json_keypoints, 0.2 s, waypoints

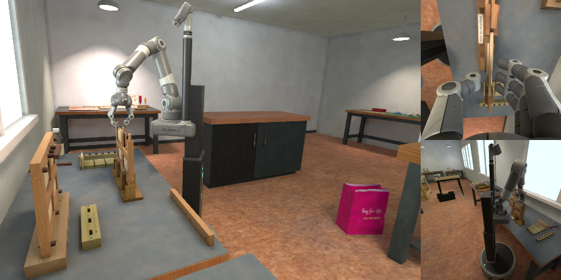R 291 289 323, 6 5 -100, 85 52 8, 17, tips 0 -21 176, 30 19 178, 0 19 177, -30 20 178. Base. Camera -308 1630 567, 6 -97 -22, -100 -7 5
{"arm": {"points": [283.7, 282.0, 442.3, 275.8, 278.9, 321.2, 307.0, 298.1, 324.3], "thumb": [0.0, -20.6, 175.8], "index": [30.3, 19.3, 177.9], "middle": [0.0, 19.4, 177.2], "ring": [-30.3, 19.6, 177.6]}, "base": [0.0, 0.0, 0.000]}

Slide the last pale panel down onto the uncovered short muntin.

{"arm": {"points": [292.5, 282.7, 466.2, 279.7, 276.6, 344.7, 319.7, 301.1, 348.4], "thumb": [0.0, -25.9, 175.7], "index": [30.3, 23.1, 178.1], "middle": [0.0, 23.9, 177.7], "ring": [-30.3, 24.5, 177.7]}}
